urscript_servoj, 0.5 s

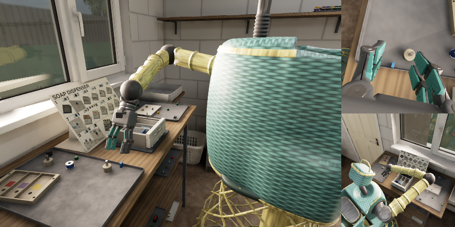R joints 99 12 79 121 -94 -48 14, 460 282 995, -6 51 -86, 99 12 0, 58. Torso joints 673. Base. Camera -57 735 1397, 48 -79 -37, -85 -52 -1
servoj([1.7231, 0.2101, 1.3829, 2.1067, -1.6469, -0.8340, 0.2473])
rq_move(123)
set_torso([0.673])
set_base([0.000, 0.000, 0.0000])

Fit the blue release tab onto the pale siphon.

servoj([1.7005, 0.2061, 1.3622, 2.1092, -1.7065, -0.8055, 0.2803])
set_torso([0.671])
set_base([0.000, 0.000, 0.0004])
